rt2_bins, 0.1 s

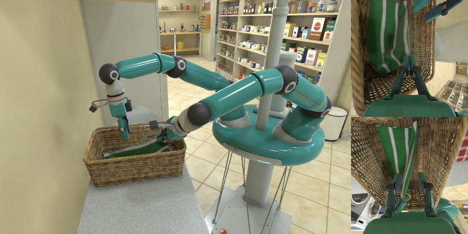R 591 -383 1023, -6 9 -99, -76 -64 -1, 42. L 532 -255 1013, -11 -76 -65, -56 -49 67, 2. Camera 1051 191 1426, -73 -53 -43, -58 82 -3

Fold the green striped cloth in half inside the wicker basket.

0 122 139 130 137 135 122 144 128 128 128 128 128 128 250
